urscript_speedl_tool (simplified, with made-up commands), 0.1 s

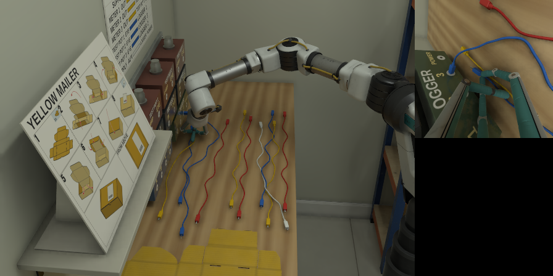R -90 1029 1687, -15 77 62, -15 61 -78, 31, tips 0 53 154, 2 -3 195, -10 1 198. Base. Camera 1038, -2 53 85, 100 3 0

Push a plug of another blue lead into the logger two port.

speedl(in_tool([-0.009, -0.034, -0.042, 0.00, 0.00, 0.00]), a=5)
rq_move(193)
set_thumb([0.000, 0.000, 0.000])
set_index([0.000, 0.000, 0.000])
set_middle([0.000, 0.000, 0.000])
set_base([0.000, 0.000, 0.00])
